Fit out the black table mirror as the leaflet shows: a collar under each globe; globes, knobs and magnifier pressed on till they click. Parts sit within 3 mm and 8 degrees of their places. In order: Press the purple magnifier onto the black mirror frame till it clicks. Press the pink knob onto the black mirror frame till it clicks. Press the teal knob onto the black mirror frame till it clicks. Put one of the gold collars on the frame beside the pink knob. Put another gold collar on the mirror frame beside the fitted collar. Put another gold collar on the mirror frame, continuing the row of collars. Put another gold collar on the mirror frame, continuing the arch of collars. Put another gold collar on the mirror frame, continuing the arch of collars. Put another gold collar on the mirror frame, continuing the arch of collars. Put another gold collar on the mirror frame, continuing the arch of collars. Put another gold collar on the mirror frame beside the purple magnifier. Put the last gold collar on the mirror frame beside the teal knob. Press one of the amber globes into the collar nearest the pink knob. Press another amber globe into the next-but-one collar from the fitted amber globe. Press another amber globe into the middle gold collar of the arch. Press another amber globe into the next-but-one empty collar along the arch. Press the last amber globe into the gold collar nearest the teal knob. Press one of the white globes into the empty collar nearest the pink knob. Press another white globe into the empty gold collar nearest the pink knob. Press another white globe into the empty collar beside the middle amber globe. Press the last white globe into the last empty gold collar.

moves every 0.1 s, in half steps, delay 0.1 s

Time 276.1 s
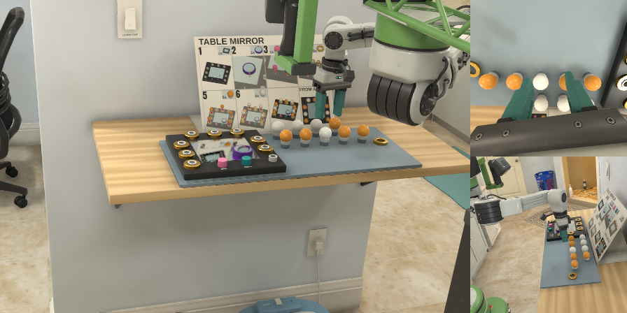C525 R577655664500600500412500452050e645581617

R603494545502488499500e538504466
R603494545502488499500e533506469
R602498543499488498500e526508476
R600512541499488498500e523514479
R593532539500490500500e517526487
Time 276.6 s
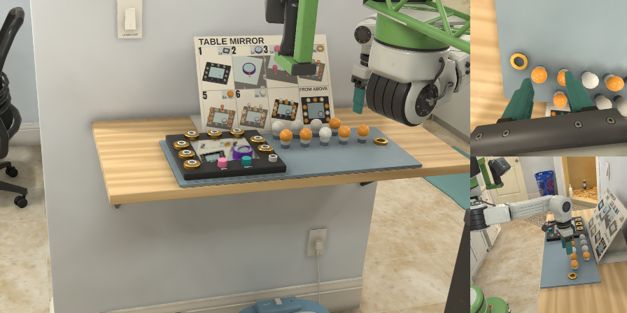C525 R604654675500600500418500443050e655582608

R571562529500490500500e511540495
R544584520502490499500
R519586509
R505570503501496498500
R498542501
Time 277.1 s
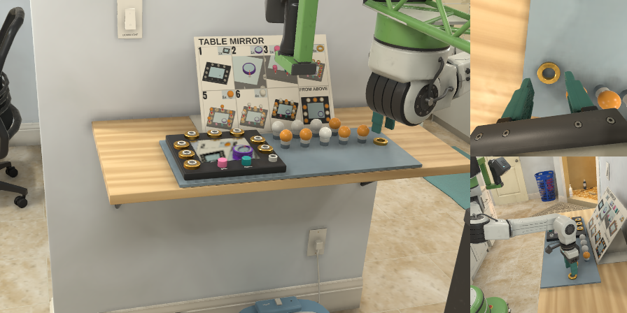C525 R618672681499600500422499437050e658593607

R498520499500500500500
hold
R500500500
hold
hold
R500508500
